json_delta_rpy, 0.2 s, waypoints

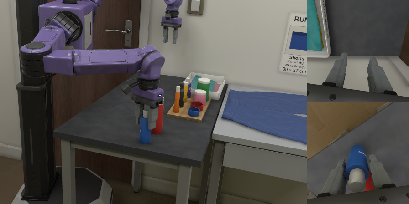R 397 -516 70, 0 0 -100, -76 65 0, 43. L 517 244 212, 0 0 -100, -88 47 0, 40. Base. Camera 368 -1539 517, 5 94 -34, 100 -2 7

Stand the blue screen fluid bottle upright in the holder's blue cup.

{"right": {"position": {"x": 0.0, "y": 0.9, "z": -0.3}, "grip": 0.43}, "left": {"position": {"x": -0.1, "y": 0.2, "z": 0.2}}}
